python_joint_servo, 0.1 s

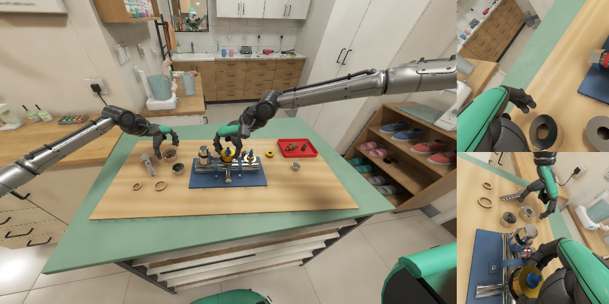R joints 128 43 -133 107 107 -29 2, 512 -98 979, 1 -1 -100, 64 76 0, 41, tips 15 18 124, 24 74 125, 6 74 125, -11 42 56, -22 41 51. L joints 74 37 -68 78 71 -57 2, 628 125 929, 0 -1 -100, -81 58 -1, 75, tips 15 -2 124, 24 -91 125, 6 -91 125, -10 -40 66, -21 -39 60. Torso joints 272. Base. Head -11 36. Camera 127 -17 1334, 73 -16 -67, -19 -98 2
right.servo_j([2.239, 0.746, -2.326, 1.860, 1.865, -0.505, 0.036])
right.gripper.move(0.041)
right.move_thumb(0.015, 0.018, 0.124)
right.move_index(0.024, 0.074, 0.125)
right.move_middle(0.006, 0.074, 0.125)
right.move_ring(-0.011, 0.042, 0.056)
right.move_little(-0.022, 0.041, 0.051)
left.servo_j([1.285, 0.644, -1.190, 1.361, 1.235, -0.993, 0.027])
left.gripper.move(0.075)
left.move_thumb(0.015, -0.002, 0.124)
left.move_index(0.024, -0.091, 0.125)
left.move_middle(0.006, -0.091, 0.125)
left.move_ring(-0.010, -0.040, 0.066)
left.move_little(-0.021, -0.039, 0.060)
torso.move(0.272)
base.move(0.000, 0.000, 0.000)
head.move(-0.197, 0.635)

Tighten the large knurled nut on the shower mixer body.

right.servo_j([2.369, 0.650, -2.468, 1.947, 1.511, -0.457, 0.703])
right.gripper.move(0.026)
right.move_thumb(0.016, 0.035, 0.121)
right.move_index(0.022, 0.066, 0.124)
right.move_middle(0.006, 0.066, 0.123)
right.move_ring(-0.011, 0.043, 0.056)
right.move_little(-0.021, 0.041, 0.052)
left.servo_j([1.285, 0.642, -1.191, 1.359, 1.233, -0.993, 0.028])
left.move_thumb(0.015, -0.001, 0.125)
left.move_index(0.024, -0.092, 0.126)
left.move_middle(0.006, -0.092, 0.125)
